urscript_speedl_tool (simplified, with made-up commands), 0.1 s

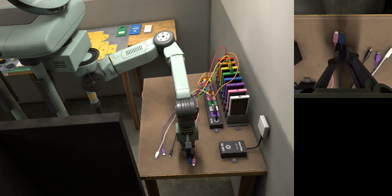R 47 880 637, 0 100 0, -100 0 5, 17. Base. Camera 1665, -10 66 75, 99 15 0

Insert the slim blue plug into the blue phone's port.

speedl(in_tool([0.006, -0.001, 0.017, 0.00, 0.00, 0.00]), a=5)
rq_move(219)
set_base([0.000, 0.000, 0.00])
